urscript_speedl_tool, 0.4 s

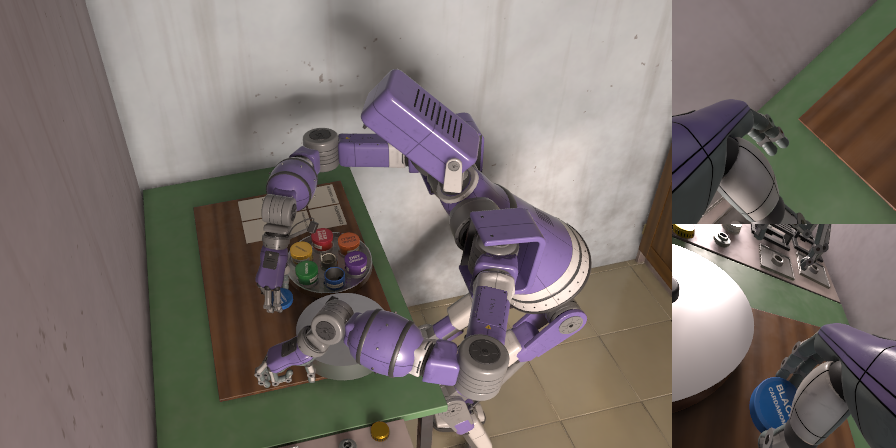R -197 1306 1205, 1 100 9, -28 9 -96, 52, tips 15 11 125, 24 78 125, 6 78 125, -10 42 56. L -161 1280 947, 0 100 0, 100 0 1, 79, tips 15 1 125, 24 -93 126, 6 -94 126, -10 -40 66. Base. Camera 1396, -3 67 75, 100 5 0

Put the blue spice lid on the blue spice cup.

speedl(in_tool([0.134, -0.189, 0.015, 0.24, -0.04, -0.30]), a=5) # right
rq_move(156) # right
set_thumb([0.000, 0.000, 0.000]) # right
set_index([0.000, 0.000, 0.000]) # right
set_middle([0.000, 0.000, 0.000]) # right
set_ring([0.000, 0.000, 0.000]) # right
speedl(in_tool([0.000, 0.000, 0.000, 0.00, 0.00, 0.00]), a=5) # left
rq_move(45) # left
set_thumb([0.000, 0.000, 0.000]) # left
set_index([0.000, 0.000, 0.000]) # left
set_middle([0.000, 0.000, 0.000]) # left
set_ring([0.000, 0.000, 0.000]) # left
set_base([0.000, 0.000, 0.000])
